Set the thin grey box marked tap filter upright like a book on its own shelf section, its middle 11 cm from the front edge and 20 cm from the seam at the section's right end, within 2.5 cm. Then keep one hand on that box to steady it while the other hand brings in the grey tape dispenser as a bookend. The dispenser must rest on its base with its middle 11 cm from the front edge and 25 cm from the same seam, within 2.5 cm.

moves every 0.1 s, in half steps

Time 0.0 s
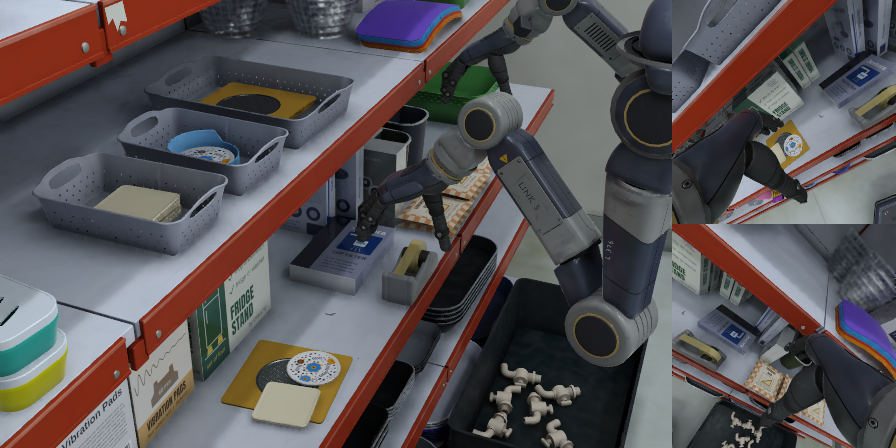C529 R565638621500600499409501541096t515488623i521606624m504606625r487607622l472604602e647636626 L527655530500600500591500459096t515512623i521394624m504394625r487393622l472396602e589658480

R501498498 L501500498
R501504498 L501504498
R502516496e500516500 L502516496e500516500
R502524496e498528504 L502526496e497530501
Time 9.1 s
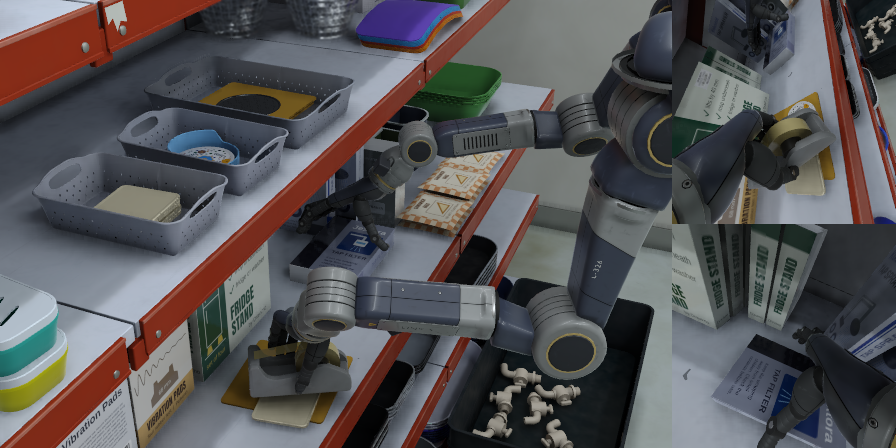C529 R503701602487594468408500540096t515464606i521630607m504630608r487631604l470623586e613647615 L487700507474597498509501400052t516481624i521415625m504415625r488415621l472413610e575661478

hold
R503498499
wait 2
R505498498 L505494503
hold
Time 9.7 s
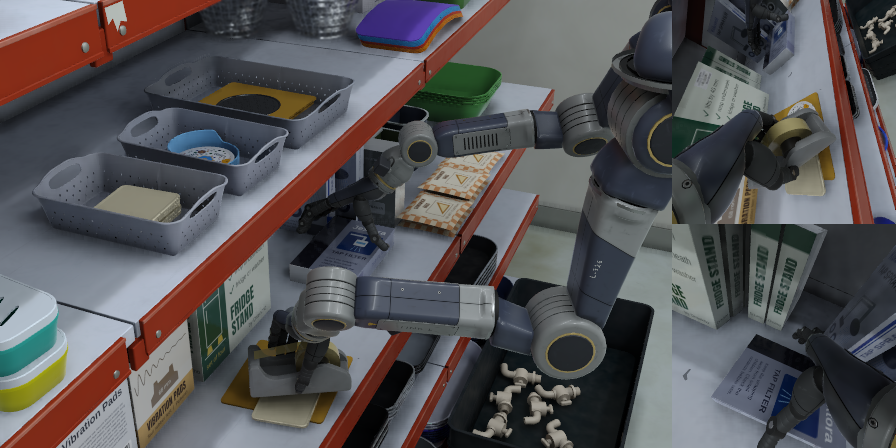C529 R503701602487594469408500540096t515464606i521630607m504630608r487631604l470623586e613647615 L487700508475597498510501400052t516481624i521415625m504415625r488415621l472413610e575661479

hold
hold
R504510500t500505505i500494505m500494505r500494505l502495506
R504522500t500510509i500491507m500491507r500491507l501497504
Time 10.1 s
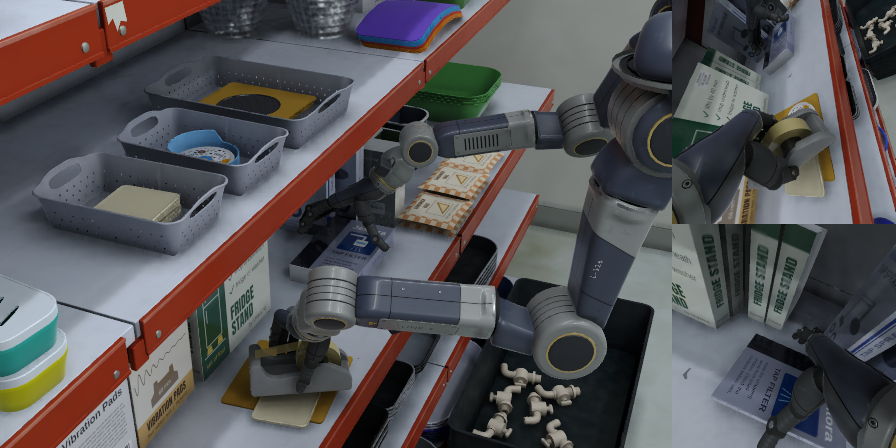C529 R503702602486594469408500540096t515464606i521630607m504630608r487631605l470623586e613647614 L487700508475597498510500400052t516481624i521415625m504415625r488415621l472413610e575661479

R504522497t500508507i500496503m500498501r500494505
R503514499t500499499i500498502m500498502l501497503
R502506501t501500500i500496503m500501500r500496503
R503500499t500501501i500495504m500501500
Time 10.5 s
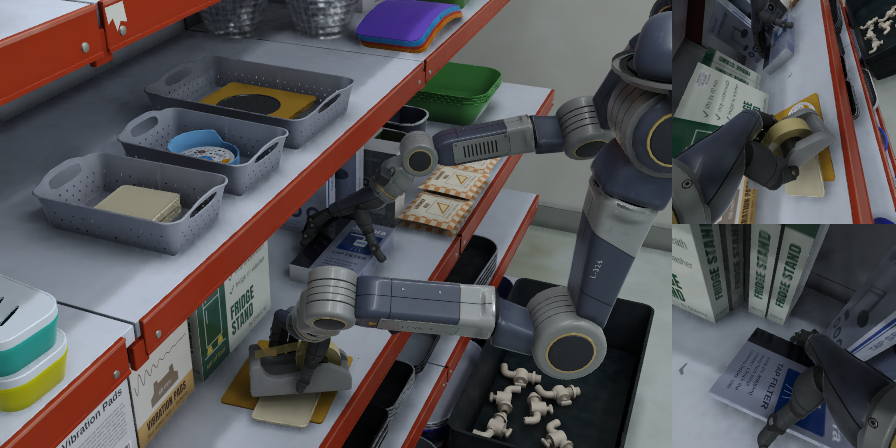C529 R503706602486594468408500540096t515470612i521623613m504624614r487623611l472618592e613648613 L487700508475597498510500400052t516481624i521415625m504415625r488415621l472413610e575661479

Rt500503502i500500499m500501499l500499501
Rt500503501i500502498
Rt500504502i500495502m500497501r500499501
Rt500502501i500495504
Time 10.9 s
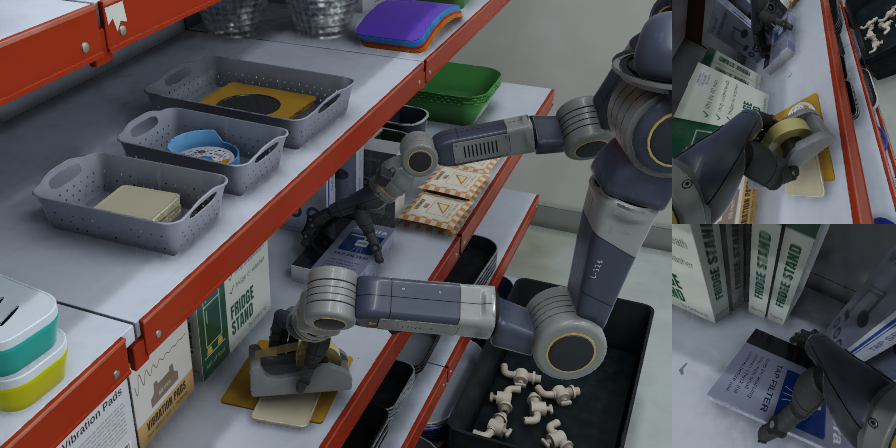C529 R504706602486594469408500540096t515475615i521621614m504625613r488621613l472617593e613648613 L487700508475597498510500400052t516481624i521415625m504415625r488415621l472413610e575661479

Rt500502501i500495504m500497502l500499501
Rt500503502i500496503
Rt500505503i500495503m500498502r500499501
Rt500506503i500494503m500497502l500499501
Rt500507503r500498501
Rt500508503i499493503m500497501r500497501
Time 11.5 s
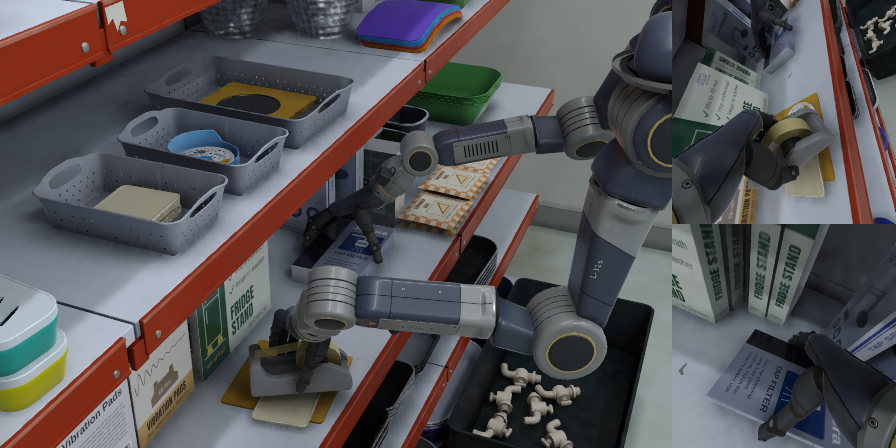C529 R503706602486594469408500540096t516476616i521619617m504619616r488619614l472616593e613648613 L487700508475597498510500400052t516481624i521415625m504415625r488415621l472413610e575661479

Rt500509503i499492503
Rt500510504i499492504m500497501
Rt500511505
Rt500511505i500491504
Rt500513505i500490504m500496502
Rt500514505l499499501
Rt500516506i499489505m500495502r500497501
hold
Rt499518507l500498501
hold
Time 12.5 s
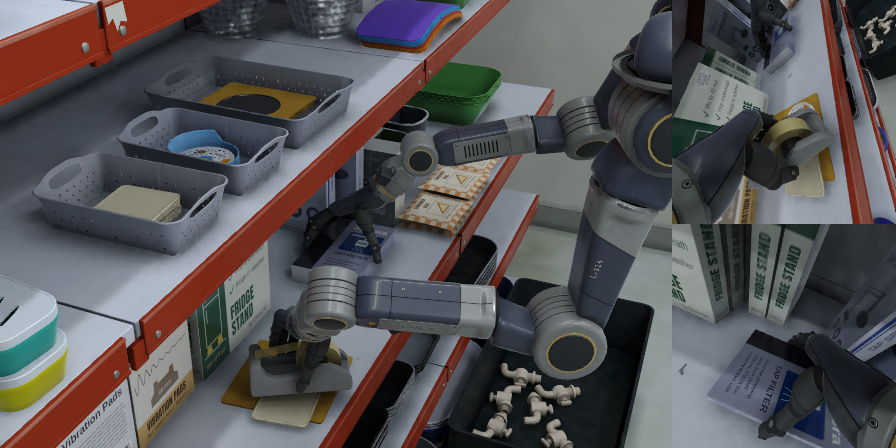C529 R503706602486594469408500540096t515477617i521618617m504619617r487619614l472615594e613648613 L487700508475597498510500400052t516481624i521415625m504415625r488415621l472413610e575661479

R506492497503500499500t500520507i500488505m501494502
R510482489506500497500t500521507i500487505l500501500e502496505
R520466479512500495500t500523506i500486505m501493502r501496502l500501500
R532458469518500491500
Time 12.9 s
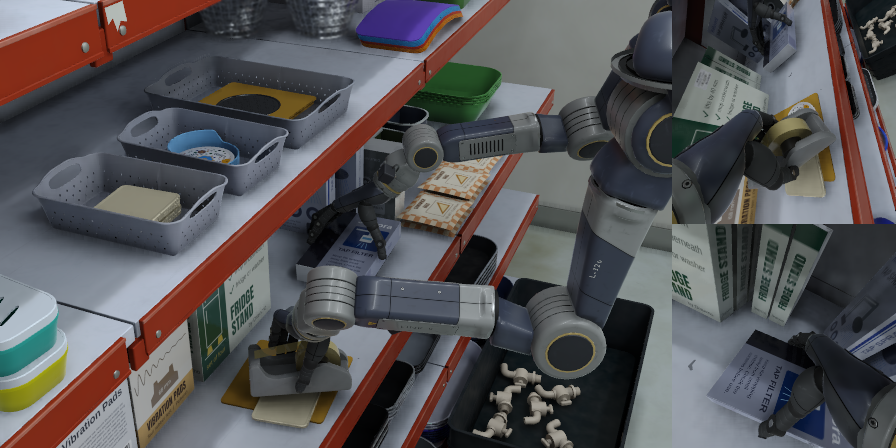C529 R507701599489596475408500540096t516478617i521618617m504619617r488619614l472616594e614648614 L487700508475597498510500400052t516481624i521415625m504415625r488415621l472413610e575661478

R542464459524500488500t500524507i499485505m500492502l500499501
R542472459530500486500t499525508i499485506r500495502
R534476466531500487500t500526508i499484506l500499501
R523478473531500487500t500528508m500491503
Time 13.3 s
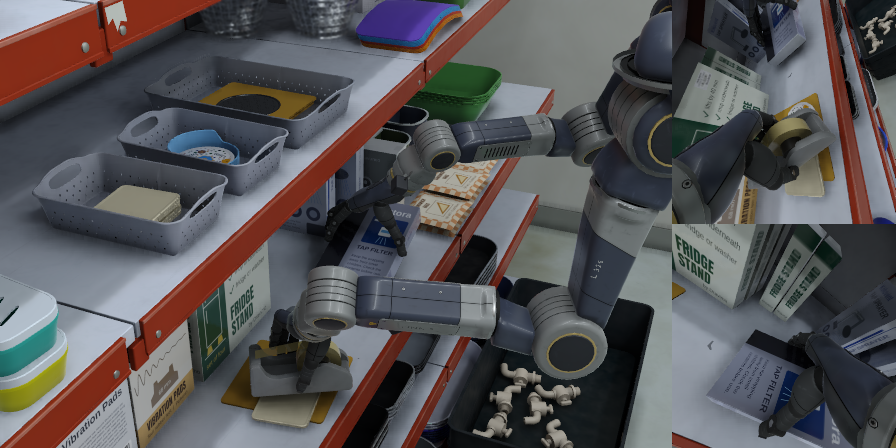C529 R514696593498600494408500540096t515478617i521618617m504618617r487619614l472615594e615650611 L488700508475597498510500400052t516481624i521415625m504415625r488415621l472413610e575661479

R514480482532500485500e453480503
R509480487532498485500t500530507i500483506r501494502l500498501e446474504
R505482491531498484500
R503484495531500484500t499532508i500482507m501490503l500498501
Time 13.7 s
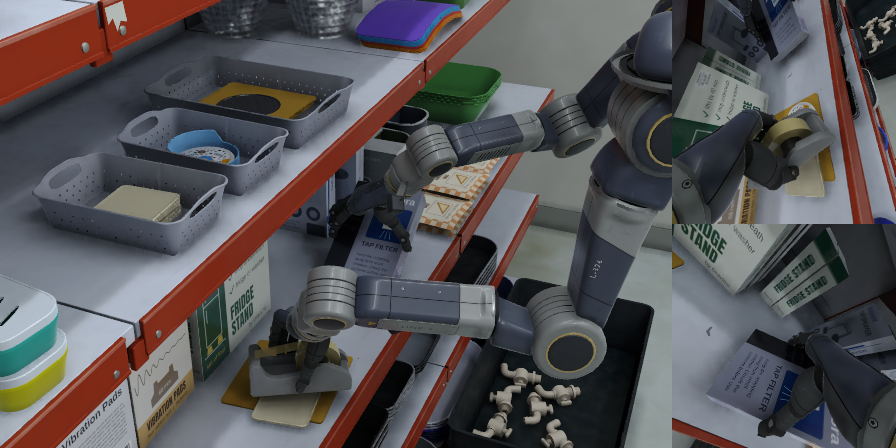C529 R516692591510597521408501540096t517479617i521618617m504619618r487619614l472613595e605646611 L487700508475597498510500400052t516481624i521415625m504415625r488415621l472413610e575661479

R502484496532500485500
R502486496532500485500t498534508i499480507m501488503
R502490496531500487500t499535508l499497503
R501492498531500487500
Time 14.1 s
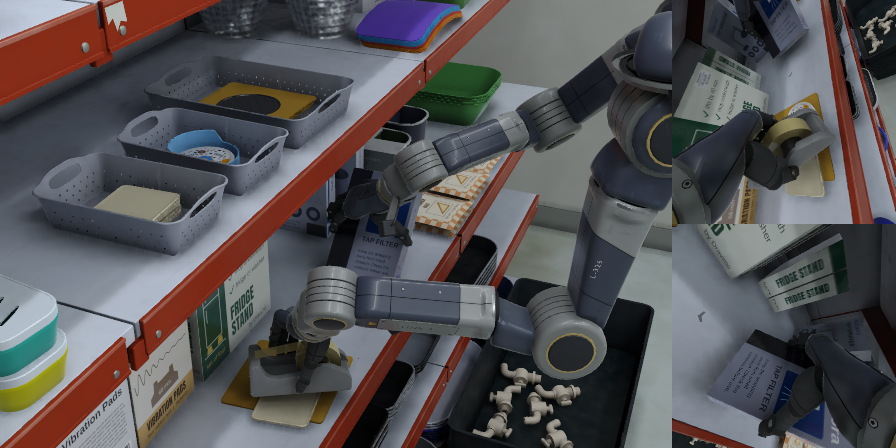C529 R517690591519589542408501540096t516479617i521618617m504619618r487619614l472613595e594641607 L487700508475597498510500400052t516481624i521415625m504415625r488415621l472413610e575661479

R503494499531500484500t499537508i500479507r501493503
R503496499531500484500t499538508m501487503
R503496499531498487500t499539507i500478507
R503498499531498487500t498541507r501492503e464480466
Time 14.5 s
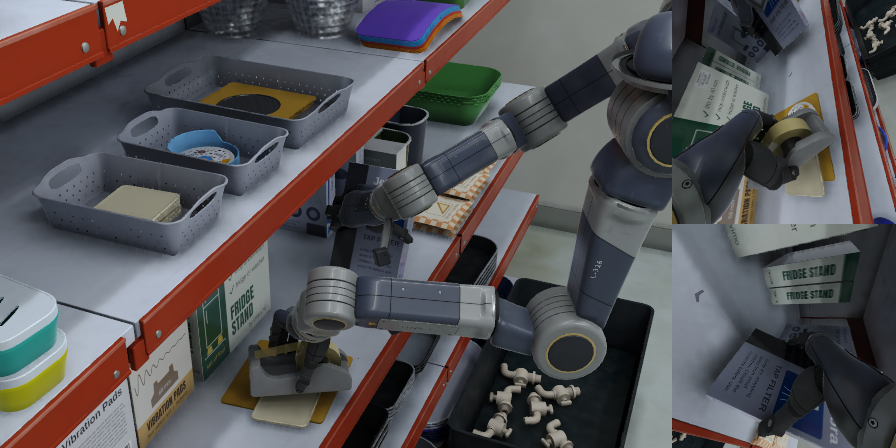C529 R517688591529571564408502540096t516479618i521618617m504618618r488619614l472612597e586638600 L487700508475597498510500400052t516481624i521415625m504415625r488415621l472413610e575661479

R502502501531500487500
R504506502530500486500t498542507i499477507m501486503r501491503
R505508503531500484500
R505508503531500487500
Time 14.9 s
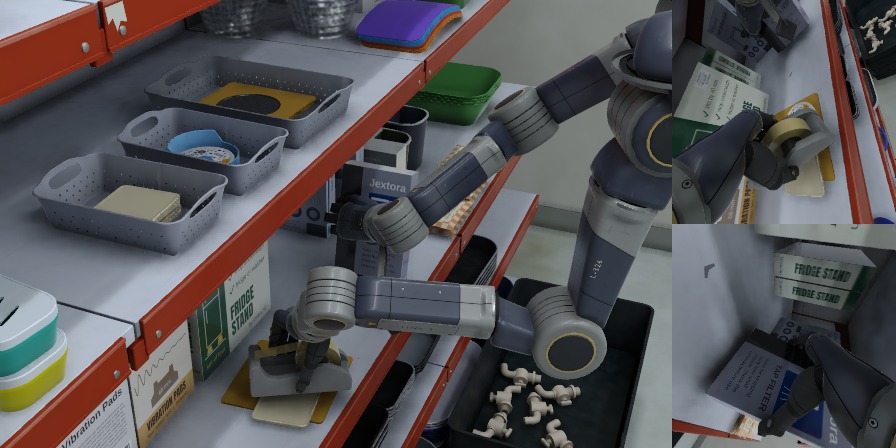C529 R517689592537550578409503541096t517479618i521618617m504619618r488618614l472612597e580635590 L487700508475597498510500400052t516481624i521415625m504415625r488415621l472413610e575661479

R504508502526500489500
R504506502521500490500
R504504502514498494500
R505502503511498497500t496541507r501491504l500498501
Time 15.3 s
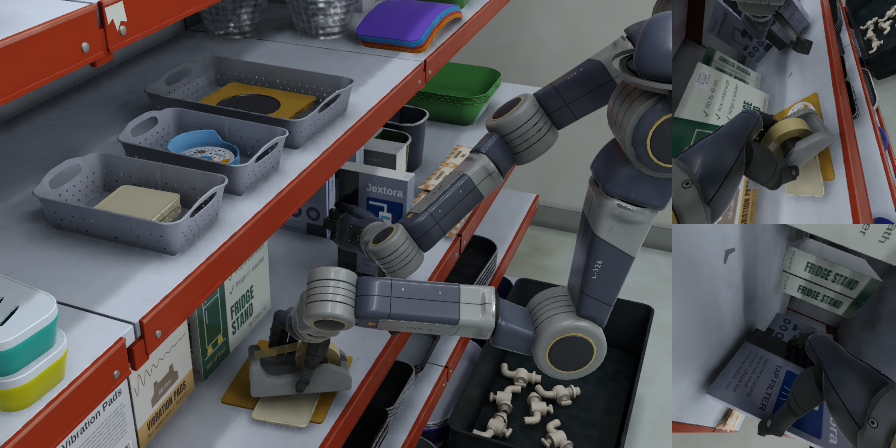C529 R517690593539535585409502541096t517479618i521618617m504619618r488618614l472612597e578634581 L487700508475597498510501400052t516481624i521415625m504415625r488415621l472413610e575661479

R505500503505500498500
hold
Rr501489504l500498502
hold
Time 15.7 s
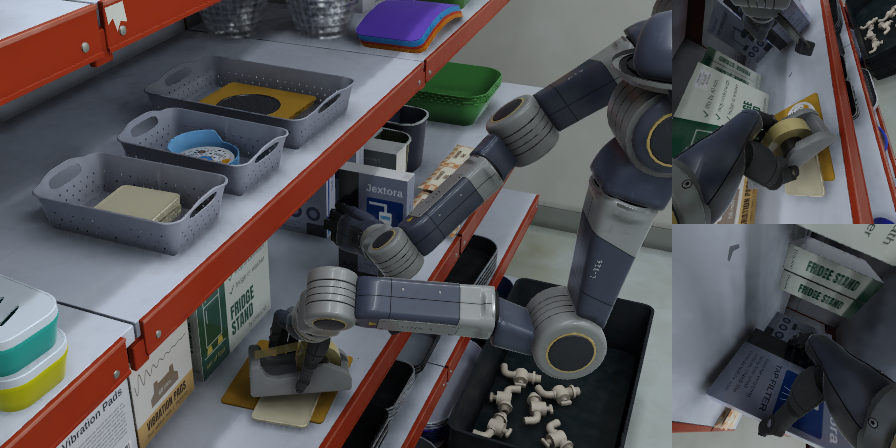C529 R518690593539534586409502541096t516479618i521618617m504619618r488619615l472612597e578635580 L487700508475597498510501400052t516481624i521415625m504415625r488415621l472413610e575661479

hold
Rt496541507l500499500
R504500502
hold
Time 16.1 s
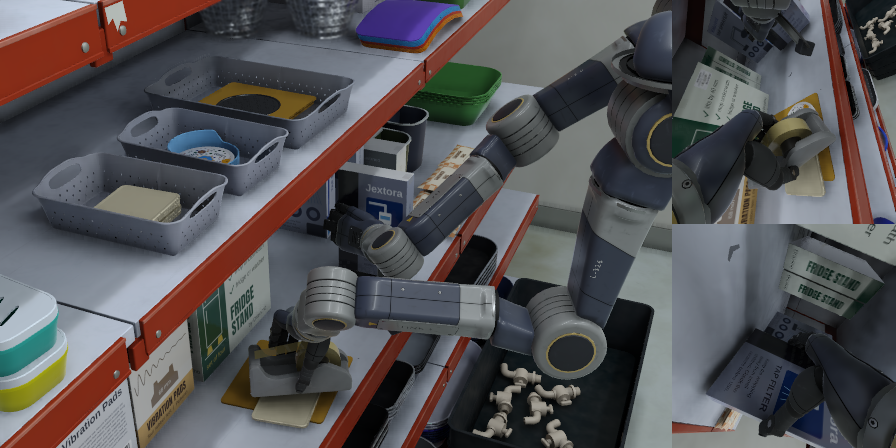C529 R517691593539534586409502541096t515479618i521618617m504619618r488619615l472611597e578635580 L487700508475597498510501400052t516481624i521415625m504415625r488415621l472413610e575661479

Ri500478507m501485503r501488504l500498502
hold
hold
R504500502t496533507i500483506m501488503r501491504l499500500
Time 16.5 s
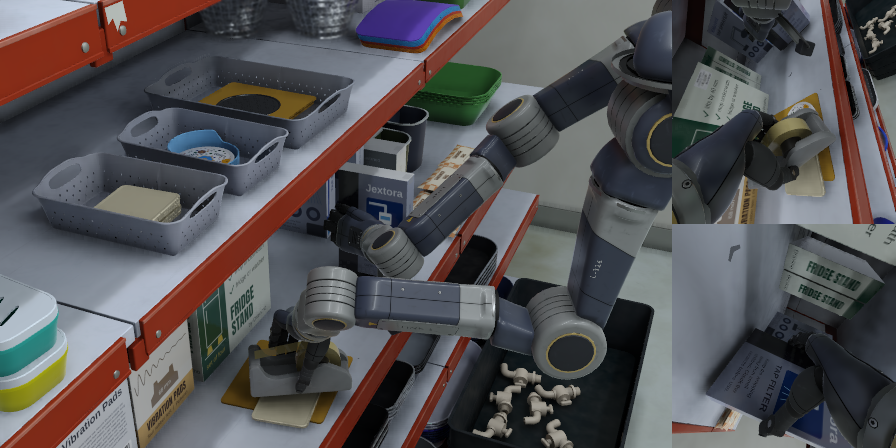C529 R517691593539534586409502541096t515479618i521618617m504619618r488619615l473611597e578635580 L487700508475597498510501400052t516481624i521415625m504415625r488415621l472413610e575661479

R501504498503498499500t495524506i500488505m501491502l499499501
R499506497505496498500t495517505i500491504m500493502r501492503l499501499
R499506497t495513504i500493503r501491504l499501499
R503506499t496511503i500492503m500494501l499499501
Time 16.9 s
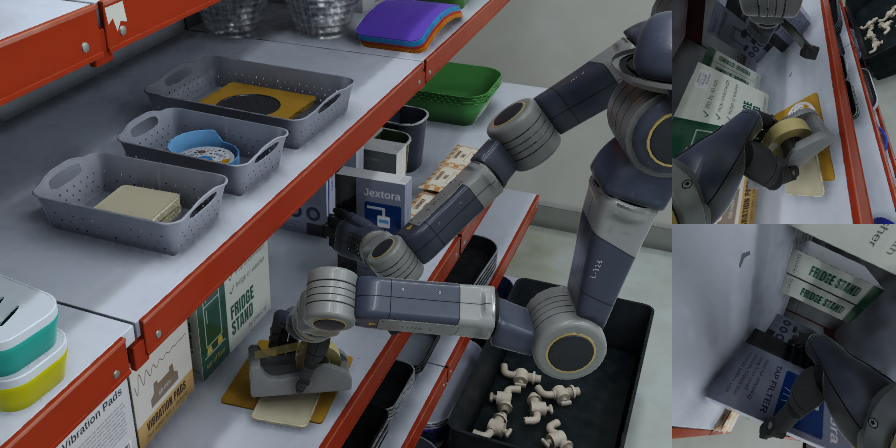C529 R517692593538532587408502539096t514477617i522618617m504618618r488618615l472611598e577635576 L487700508475597498510501400052t516481624i521415625m504415625r488415621l472413610e575661479

R504506502t497511503i500493503l499500500
R504508502t498510504m500496501l499501499
R504510502t498509503i500494503
R504496502m501496501
